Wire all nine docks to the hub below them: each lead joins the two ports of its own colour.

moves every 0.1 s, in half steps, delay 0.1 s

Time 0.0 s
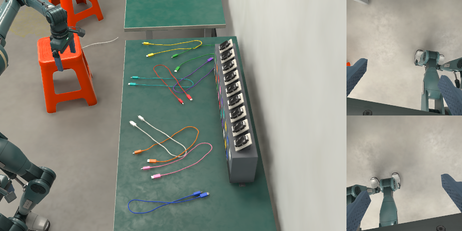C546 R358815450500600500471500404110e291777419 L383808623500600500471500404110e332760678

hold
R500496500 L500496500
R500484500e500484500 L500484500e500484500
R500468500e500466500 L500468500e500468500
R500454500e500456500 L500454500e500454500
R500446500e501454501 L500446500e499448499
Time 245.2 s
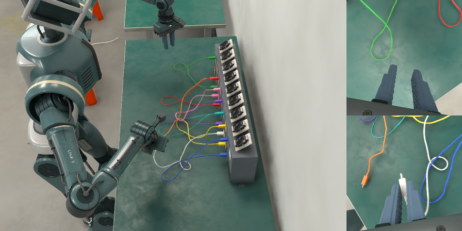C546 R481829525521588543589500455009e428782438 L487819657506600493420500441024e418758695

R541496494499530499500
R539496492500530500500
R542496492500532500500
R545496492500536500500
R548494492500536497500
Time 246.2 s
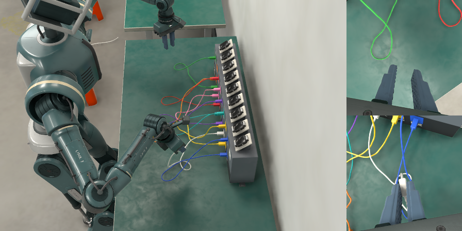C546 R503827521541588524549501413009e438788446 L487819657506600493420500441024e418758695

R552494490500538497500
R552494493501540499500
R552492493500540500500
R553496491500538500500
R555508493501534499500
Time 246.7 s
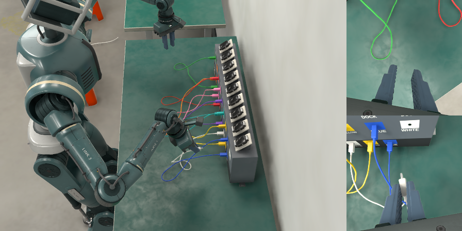C546 R516825519547588509517501401009e446792454 L487819657506600493420500441024e418758695

R554524494501530499500
R541534496501518499500
R525532499
R511520499500502500500
hold
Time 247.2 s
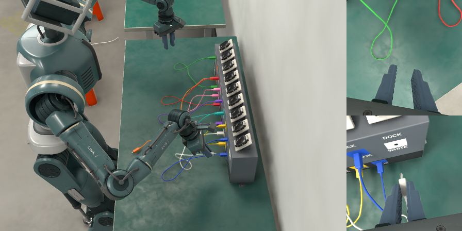C546 R525832518549587503502502400009e450795460 L487819657506600493420500441024e418758695

hold
hold
hold
hold
R513500501
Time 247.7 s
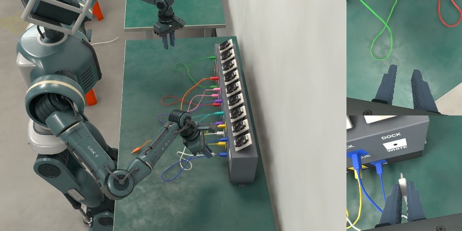C546 R525832518548587502502502400009e450795460 L487819657506600493420500441024e418758695

R527500500
R540498501
R545498500
R543498501
R534500501
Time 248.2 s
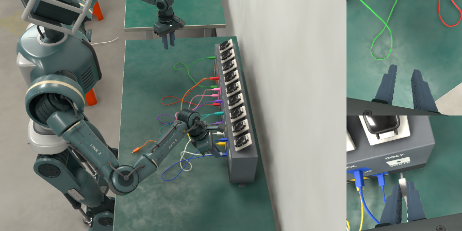C546 R535832518548588502502502400009e454795465 L487819657506600493420500441024e418758695

R526500501499500499500
R518502500
R520500499500500497500
R528500498500500494500
R533502500501500493500
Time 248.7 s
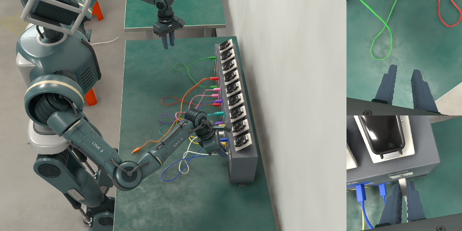C546 R539832518548588502502501400009e457794468 L487818657506600493420501441024e418758695

R535502499
R533502500501500493500
R530502500
R517500499500500494500e501492496
R507500498500500497500
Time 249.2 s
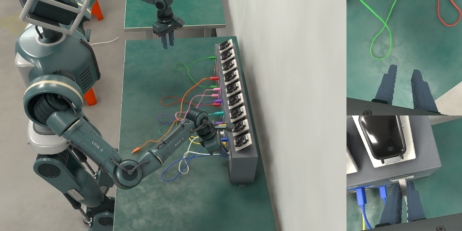C546 R539832519548588502501501400009e457794468 L487818657506600493420501441024e418758695

R504500498500498500500
hold
hold
R506500500501500499511 L501500499500500500497
hold
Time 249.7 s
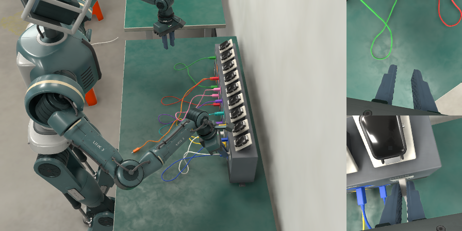C546 R540832519548588502502501400012e457793467 L487819657506600493420500441021e418758695

hold
hold
R497498500 L499500499
R492488500 L497504489499506499500
R483474498 L491508474497512500500
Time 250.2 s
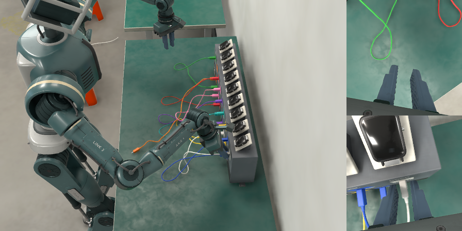C546 R539831518548588502502502400020e457793467 L487819656506600493419501442021e418758695

R465456488500494503500 L486512450496522499500
R450450474499486507504 L481518429494532497500
R445464459498476511500 L477520418493536496500
R445484451498468514500 L475520414491538495500e522504493
R446494446497466516500 L475520414491538498500
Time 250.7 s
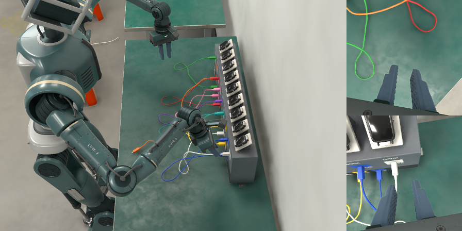C546 R528822511542591508517501402024e451788456 L482823639505599486406500466021e422760694

R448498448495466514500 L475520414491538498500
R456498453496472513500 L474522415490538499500
R462498461498476511500 L477520418490538499500
R461496460495474512500 L481518429493532499500
R455496454495470512500 L482516439494526500500
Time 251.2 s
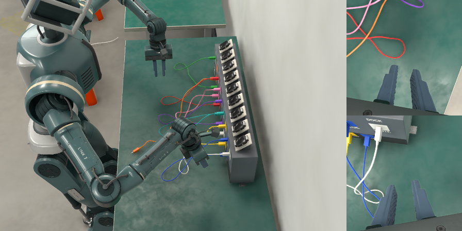C546 R516821499529595514542501409024e442783445 L476828617501597477400500498021e431764690

R455496451495470512500 L480516436493528502500
R458498454493472510500 L479518427492532500500e546516469
R459498458493474510500 L477520418492536500500e555516463
R461496460492476509500 L477520415492538503500
R456496453491472510500 L476520419492536503500
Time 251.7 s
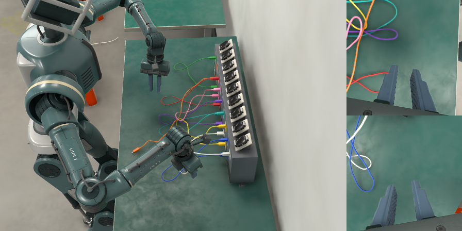C546 R505820487517598514564500423024e433777438 L470833598492596472404500528021e444769681

R453496447491468510500 L478518426492532503500
R449496446491468510500 L481516434493530502500
R452496449489470509500 L482514439495528503500
R462496461491476508500 L479516430495530503500
R476498476495484506500 L474520421493536505500
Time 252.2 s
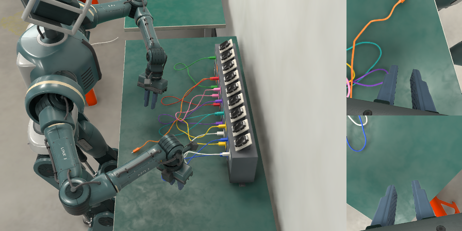C546 R494819474506599509582500442024e424770433 L465837580481593470415500553021e456775668

R489500488497492503500 L474520415492538506500
L473520414492538506500e541524418
L471520415492538506500e536522412
L471520415495538506500e530522409
R500500500 L470520417493536507500e523526405
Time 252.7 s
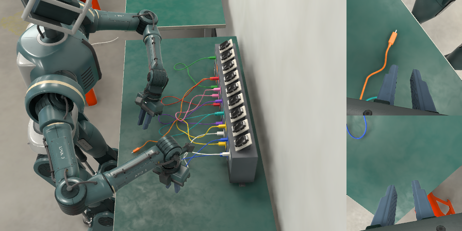C546 R492819473505600507584500445024e424769432 L458843558465590474439500579021e466782646

L473520422495534506500
L484526448496522504500
L491528474499512501500
L498520493
hold
